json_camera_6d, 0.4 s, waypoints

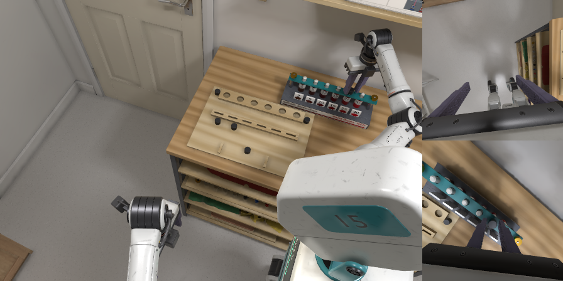R 549 -199 1348, 0 51 86, 99 -13 8, 33. L -114 265 850, 0 51 86, 38 -80 47, 128. Base. Camera 1172, 0 -51 -86
{"right": {"position": [0.549, -0.199, 1.348], "rotation": [-0.151, -0.848, 0.508, 0.989, -0.130, 0.078], "gripper": 0.033}, "left": {"position": [-0.114, 0.265, 0.850], "rotation": [-0.927, -0.322, 0.193, 0.375, -0.797, 0.473], "gripper": 0.128}, "base": [0.000, 0.000, 0.000]}

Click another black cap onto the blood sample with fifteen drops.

{"right": {"position": [0.511, -0.196, 1.314], "rotation": [-0.151, -0.850, 0.505, 0.988, -0.129, 0.079], "gripper": 0.038}, "left": {"position": [-0.114, 0.265, 0.850], "rotation": [-0.927, -0.322, 0.193, 0.375, -0.797, 0.473], "gripper": 0.128}, "base": [0.000, 0.000, 0.000]}
